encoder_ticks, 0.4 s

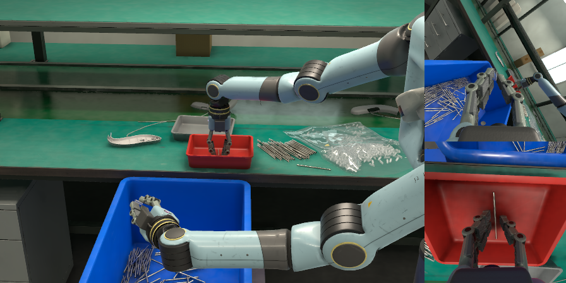R joints 48 33 28 23 -80 -124, 519 -592 13, 0 0 -100, 100 8 0, 18. L joints 40 -11 43 79 -54 -43, 673 -70 149, 46 -88 -12, -49 -37 79, 6. Torso joints 448. Camera 457 991 822, 5 -90 -43, -100 -5 0
2599,2428,2365,2307,1135,636,18,2506,1927,2534,2948,1434,1563,6,448

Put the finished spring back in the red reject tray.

2604,2426,2354,2303,1140,634,18,2506,1928,2529,2950,1435,1559,0,462
